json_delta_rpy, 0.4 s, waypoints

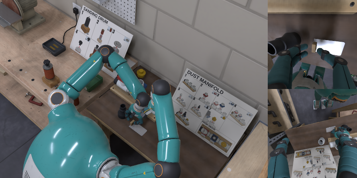R 318 -193 338, 0 0 -100, 0 100 0, 126, tips 0 -75 146, 12 74 147, -12 74 147. L 385 32 47, -5 23 -97, 19 -95 -24, 24, tips 0 21 146, 12 -20 146, -12 -20 147. Base. Camera -270 -711 1478, 43 49 -76, 78 -62 4

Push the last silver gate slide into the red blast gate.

{"right": {"position": {"x": 0.0, "y": 0.1, "z": 0.0}}, "left": {"position": {"x": -1.1, "y": 0.1, "z": -24.5}, "grip": 0.21, "thumb": {"thumb_x": 0.0, "thumb_y": 0.4, "thumb_z": -0.1}, "index": {"index_x": 0.0, "index_y": -0.7, "index_z": 0.0}, "middle": {"middle_x": 0.0, "middle_y": -0.7, "middle_z": 0.0}}}
